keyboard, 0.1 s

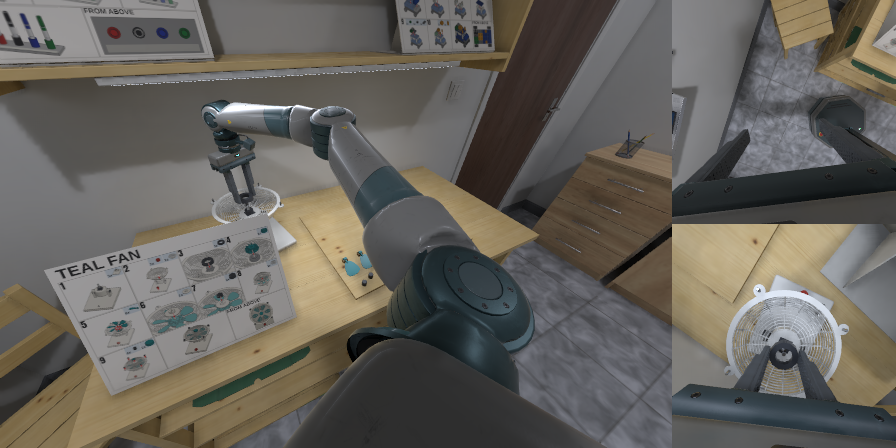R -316 429 661, 0 100 0, -56 0 -83, 51. L -568 221 -341, 0 100 0, 56 0 83, 128. Base. Head -56 40. Camera 607, 0 64 76, 100 0 0

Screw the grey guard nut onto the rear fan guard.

R> f6 x10
